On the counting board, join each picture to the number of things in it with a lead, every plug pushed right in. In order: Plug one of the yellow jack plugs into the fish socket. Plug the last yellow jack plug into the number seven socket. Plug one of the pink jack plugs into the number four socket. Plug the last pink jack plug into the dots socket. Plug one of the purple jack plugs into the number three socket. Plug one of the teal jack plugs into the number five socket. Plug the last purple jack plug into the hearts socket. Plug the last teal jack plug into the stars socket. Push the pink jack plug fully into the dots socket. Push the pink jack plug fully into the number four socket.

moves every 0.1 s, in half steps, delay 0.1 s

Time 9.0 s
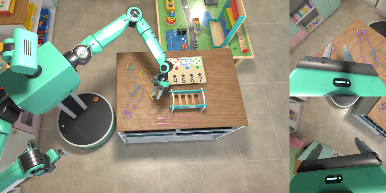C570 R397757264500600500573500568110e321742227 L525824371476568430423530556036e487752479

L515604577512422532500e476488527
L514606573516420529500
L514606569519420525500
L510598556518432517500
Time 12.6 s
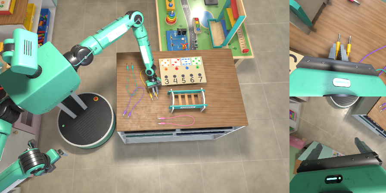C570 R397757264500600500573500568110e321742227 L529871392520579442405500468012e489756477

L496432501
L498428500
L498436498e479472521
L498454498e484482516
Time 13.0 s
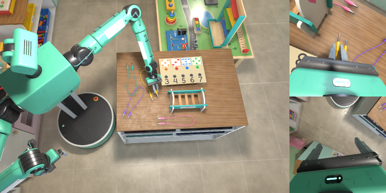C570 R397757264500600500573500568110e321742227 L529857393520579442405500468012e485747481

L498470498498500500500
L496486501
hold
hold
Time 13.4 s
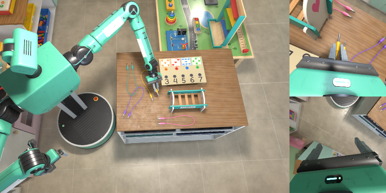C570 R397757264500600500573500568110e321742227 L529853392520579442405500468012e483745482

hold
L498486500
L498472500
L498450500
L498432500
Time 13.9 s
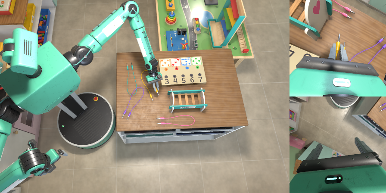C570 R397757264500600500573500568110e321742227 L529849392520579442405500468012e481742484

L498428500
L498436500
L498454500
L498470500
